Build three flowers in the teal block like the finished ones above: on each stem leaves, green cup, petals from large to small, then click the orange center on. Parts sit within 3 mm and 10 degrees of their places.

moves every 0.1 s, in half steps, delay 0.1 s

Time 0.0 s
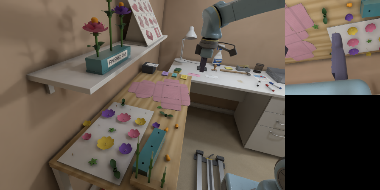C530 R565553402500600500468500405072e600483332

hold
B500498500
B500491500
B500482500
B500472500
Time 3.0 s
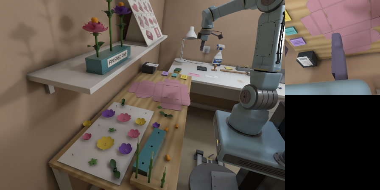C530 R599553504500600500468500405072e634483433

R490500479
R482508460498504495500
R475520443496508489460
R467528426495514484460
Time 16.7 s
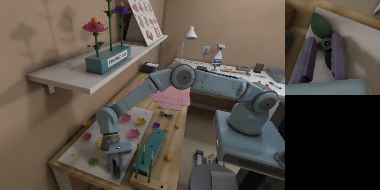C530 R481629337517570431403501477023e540556394

hold
R500500500
hold
R500498500
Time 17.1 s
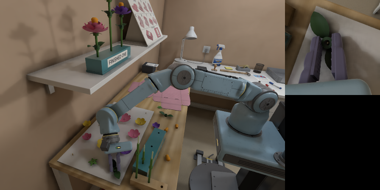C530 R480629337517570431403501477015e540556394

R500484500
R500472500
R500478500
R500494500
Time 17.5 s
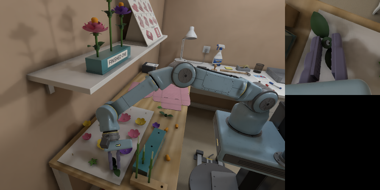C530 R480625337517570431403501477015e541554394

hold
hold
R503492504
R505480507499504502500
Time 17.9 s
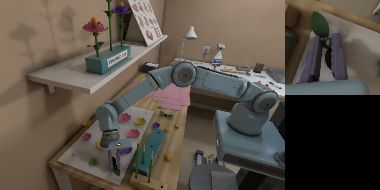C530 R481625337517570431403501477015e541553394

R514466516497510501500
R525456526498518499500
R537446538498526499500e539404553
R544438546496532500500e550396561
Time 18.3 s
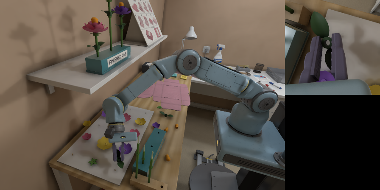C530 R485617341510569429401500487015e544543399

R545436549496534500500
R541438543498536499500
R538442532500536500500
R536444522500536500500
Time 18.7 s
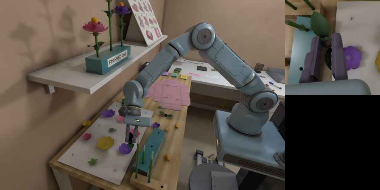C530 R494604351490568427401500514015e556521410

R530450506503534499500
R528456494503536499500
R525464477503536499500
R521472466503534499500
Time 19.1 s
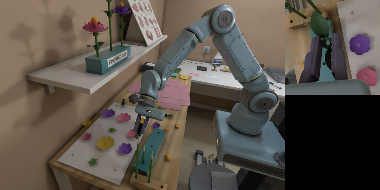C530 R501593352471569434409500541015e570506410

R517482457503530499500
R514490458501528498500
R510502467500520500500
R506508479502510501500
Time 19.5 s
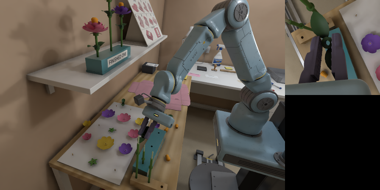C530 R505590343458570443420500560015e577500404

R503510490500504500500
R503508495
hold
hold
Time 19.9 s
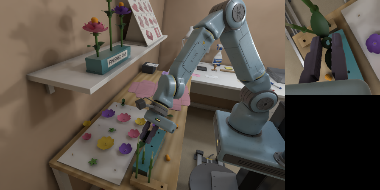C530 R506592341456570444422500562015e575501405

hold
hold
R499506497502500501500
R499514497504500500500
R499520497
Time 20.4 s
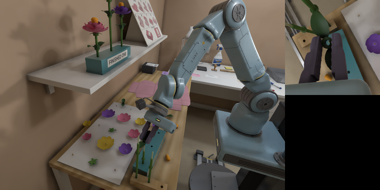C530 R506593341456570445422500562015e575501405

R501520498500498500500e492508489
R506524496494498504500
R502522501489500508500
R499518502485500513500
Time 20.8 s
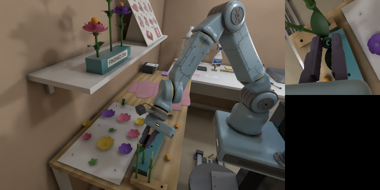C530 R506597340456570444421500562015e574502401

R500518504484500514500
R501518503485500513500
R502514501489500508500
R500510504496500504500
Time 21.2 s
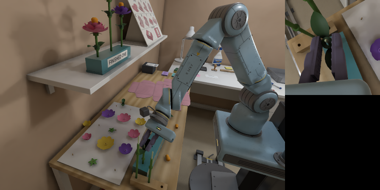C530 R506601341449558437422499562015e572504395

R501506503
R502506501
R501506498501500498500
R499506497508500493500
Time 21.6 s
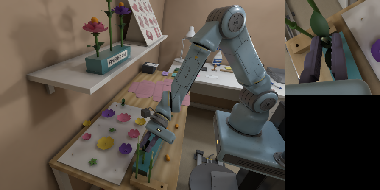C530 R506603341448556436422499562015e570506394

R497506496515500487500
R497504496518500487500
R499504497517500488500
R498502499510500494500
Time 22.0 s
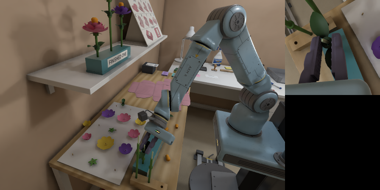C530 R506604340453566441421499562015e571505395

hold
R500500500
hold
R500500500
R500510500498504499500
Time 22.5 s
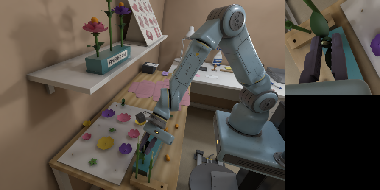C530 R505604340455569444421499562015e571505395

R501520503497506496500
R502524501
R499522502
R500522500
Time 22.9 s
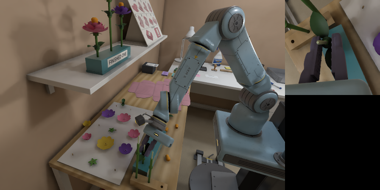C530 R505608341454570444423501564015e569507393

R500522500
R500518500
R500510500
hold
